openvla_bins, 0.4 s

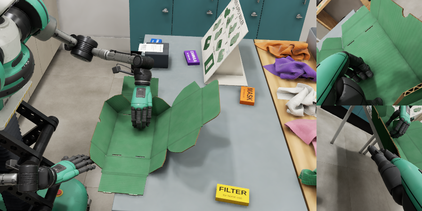R -290 254 1212, 9 67 73, 52 -66 55, 30, tips 57 103 74, 27 144 97, 4 153 102, -17 145 97, -40 123 85. L -80 57 1431, -3 80 59, 6 -59 80, 44, tips 17 -16 124, 20 -74 125, 4 -77 125, -13 -78 122, -28 -81 109. Base. Camera 1719, 2 -80 -60

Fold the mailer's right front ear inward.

159 112 111 120 103 126 77 127 128 128 128 128 128 128 128 128 128 127 130 128 128 128 128 128 128 128 128 128 118 128 128 128 128 128 128 128 128 128 128 128 128 128 128 128 128 128 128
